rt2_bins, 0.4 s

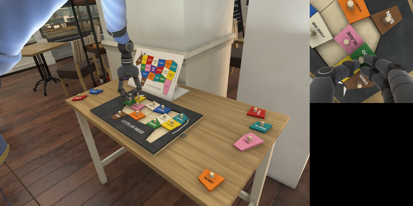R 474 -642 60, -6 8 -100, -5 100 8, 2, tips 0 -14 176, 15 13 178, -15 8 177. Base. Camera -459 -751 529, 87 -2 -49, -8 -99 -10

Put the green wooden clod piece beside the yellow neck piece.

0 127 129 120 123 123 126 255 128 128 128 128 128 128 128 128 128 128 128 128
